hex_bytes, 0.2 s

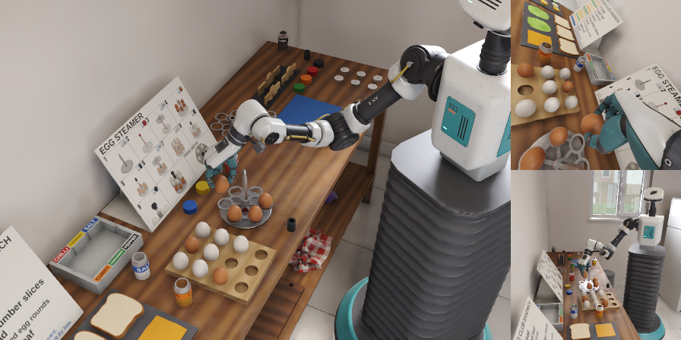R -112 1114 1189, -1 100 -1, -94 -1 -35, 22, tips 16 21 124, 15 72 126, 7 45 63, -10 43 56, -22 42 51. Base. Camera 1268, -1 67 74, 100 1 0

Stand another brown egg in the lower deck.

62E6927E38057E583BED3800800800800800800800800800800800800800800800800800800
